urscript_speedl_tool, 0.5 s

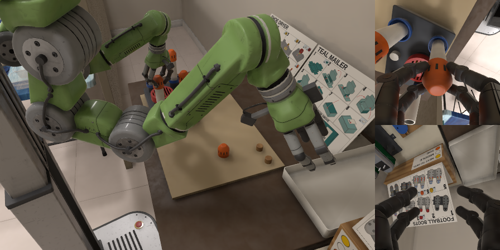R 224 400 391, 56 82 -11, 18 0 98, 60, tips 18 -38 147, 18 38 147, -18 38 147, -18 -38 147. L -155 596 988, -13 98 16, -78 0 -63, 24, tips 19 20 145, 18 -20 145, -18 -19 145, -18 19 145. Base. Camera 839, -4 65 76, 100 6 0

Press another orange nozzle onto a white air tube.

speedl(in_tool([0.001, -0.003, -0.001, 0.00, 0.00, 0.00]), a=5) # right
rq_move(133) # right
set_thumb([0.000, 0.000, 0.000]) # right
set_index([0.000, 0.000, 0.000]) # right
set_middle([0.000, 0.000, 0.000]) # right
set_ring([0.000, 0.000, 0.000]) # right
speedl(in_tool([0.005, 0.003, 0.019, 0.00, 0.00, 0.00]), a=5) # left
rq_move(236) # left
set_thumb([0.000, 0.000, 0.000]) # left
set_index([-0.004, -0.002, 0.002]) # left
set_middle([-0.006, 0.002, -0.002]) # left
set_ring([-0.006, -0.001, -0.005]) # left
set_base([0.000, 0.000, 0.000])
